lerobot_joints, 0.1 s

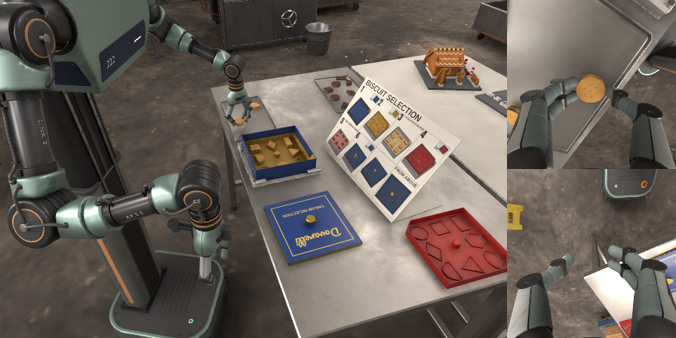R joints 0 27 113 28 -110 -79, 402 -340 185, 0 0 -100, 0 100 0, 50, tips 0 -34 145, 12 33 146, -12 33 146. L joints -29 45 99 42 -68 56, 274 452 38, 0 0 -100, -65 -76 0, 36, tips 0 27 145, 12 -27 146, -12 -26 146. Torso joints 936. Base. Camera 584 -742 822, -16 74 -65, 98 18 -4
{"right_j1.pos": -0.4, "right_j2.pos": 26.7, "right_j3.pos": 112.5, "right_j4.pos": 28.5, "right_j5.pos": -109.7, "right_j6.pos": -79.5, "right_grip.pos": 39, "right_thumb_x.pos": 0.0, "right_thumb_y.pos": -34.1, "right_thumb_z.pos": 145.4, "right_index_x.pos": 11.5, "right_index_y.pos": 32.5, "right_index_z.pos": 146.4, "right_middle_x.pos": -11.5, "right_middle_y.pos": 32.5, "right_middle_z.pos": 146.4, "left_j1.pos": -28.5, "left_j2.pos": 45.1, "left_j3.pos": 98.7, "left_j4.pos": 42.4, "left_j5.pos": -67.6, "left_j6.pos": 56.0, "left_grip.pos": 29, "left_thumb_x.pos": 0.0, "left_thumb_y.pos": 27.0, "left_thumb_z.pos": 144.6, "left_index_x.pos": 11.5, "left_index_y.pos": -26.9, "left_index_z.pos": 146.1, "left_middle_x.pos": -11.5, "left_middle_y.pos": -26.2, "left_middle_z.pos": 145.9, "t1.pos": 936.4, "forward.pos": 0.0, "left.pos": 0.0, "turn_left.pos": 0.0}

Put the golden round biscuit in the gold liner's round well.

{"right_j1.pos": -0.4, "right_j2.pos": 26.7, "right_j3.pos": 112.5, "right_j4.pos": 28.5, "right_j5.pos": -109.6, "right_j6.pos": -79.5, "right_grip.pos": 39, "right_thumb_x.pos": 0.0, "right_thumb_y.pos": -33.8, "right_thumb_z.pos": 145.1, "right_index_x.pos": 11.5, "right_index_y.pos": 32.8, "right_index_z.pos": 146.4, "right_middle_x.pos": -11.5, "right_middle_y.pos": 32.8, "right_middle_z.pos": 146.4, "left_j1.pos": -30.6, "left_j2.pos": 50.7, "left_j3.pos": 105.5, "left_j4.pos": 45.5, "left_j5.pos": -69.7, "left_j6.pos": 62.7, "left_grip.pos": 17, "left_thumb_x.pos": 0.0, "left_thumb_y.pos": 23.5, "left_thumb_z.pos": 143.5, "left_index_x.pos": 11.5, "left_index_y.pos": -23.2, "left_index_z.pos": 145.5, "left_middle_x.pos": -11.5, "left_middle_y.pos": -23.4, "left_middle_z.pos": 145.4, "t1.pos": 936.4, "forward.pos": 0.0, "left.pos": 0.0, "turn_left.pos": 0.0}
